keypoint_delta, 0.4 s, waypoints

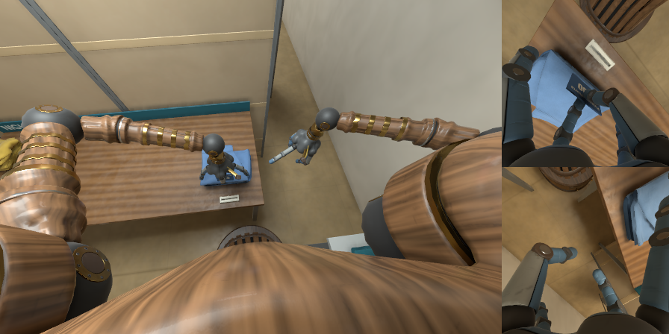R 225 742 444, -18 98 6, -40 -13 91, 50, tips 0 -35 179, 146 0 158, 0 35 179, -146 0 158. L -138 792 347, 0 100 0, 10 0 -100, 0, tips 0 9 178, 116 0 176, 0 -9 178, -117 0 176. Base. Camera 971, 0 89 45, 100 0 0

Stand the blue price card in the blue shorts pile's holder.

R500500500500500500500500500t500500500i500500500m500500500r500500500 L511537436501500500501500500t500493496i500500500m500511493r500500500 B500500500
